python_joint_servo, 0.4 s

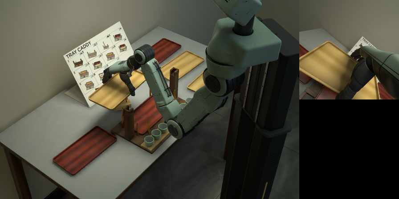R joints 67 21 124 8 -106 -7, 338 -472 229, 3 -3 -100, 59 -81 4, 115, tips 20 -25 141, 27 134 145, 5 132 146, -16 132 143. Torso joints 645. Base. Camera 760 1074 1524, -26 -71 -65, -94 35 0
arm.servo_j([1.161, 0.372, 2.161, 0.145, -1.853, -0.125])
arm.gripper.move(0.115)
arm.move_thumb(0.020, -0.025, 0.141)
arm.move_index(0.027, 0.134, 0.145)
arm.move_middle(0.005, 0.132, 0.146)
arm.move_ring(-0.016, 0.132, 0.143)
torso.move(0.645)
base.move(0.000, 0.000, 0.000)

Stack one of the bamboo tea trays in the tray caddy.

arm.servo_j([1.420, 0.290, 2.288, 0.280, -1.933, -0.240])
arm.move_thumb(0.015, -0.011, 0.144)
arm.move_index(0.027, 0.117, 0.150)
arm.move_middle(0.005, 0.124, 0.147)
arm.move_ring(-0.016, 0.121, 0.146)
